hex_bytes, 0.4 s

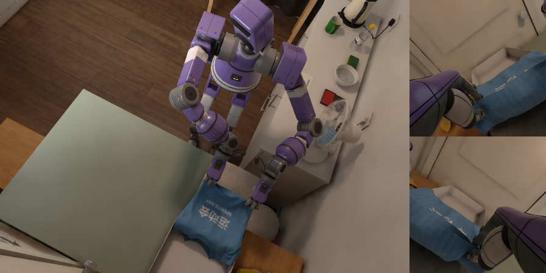R 275 1457 406, -13 95 -29, -41 -32 -86, 1, tips 19 33 124, 22 50 125, 4 47 126, -13 47 122. L 452 1459 323, -13 95 -28, 41 31 86, 0, tips 18 -44 122, 26 -59 126, 4 -59 127, -13 -52 122. Base. Camera 2426, 15 91 40, 99 -16 0

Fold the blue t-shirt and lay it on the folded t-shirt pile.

800800800800800800FFF8008008008008008008008008008008008008047FB7F4800800800FFF800800800800800800800800800800800800800800800
